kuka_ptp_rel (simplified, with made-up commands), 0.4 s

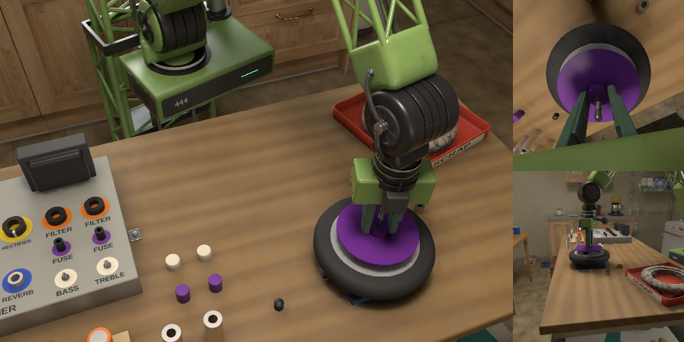R joints 4 32 106 0 41 32, 806 -47 89, 0 0 -100, 58 81 0, 31. Torso joints 567. Base. Camera 1106 -507 769, -55 40 -73, 58 81 0

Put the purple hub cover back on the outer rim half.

PTP_REL {A1 0.00, A2 0.06, A3 0.02, A4 0.01, A5 -0.10, A6 -0.01}
GRIP(43.9)
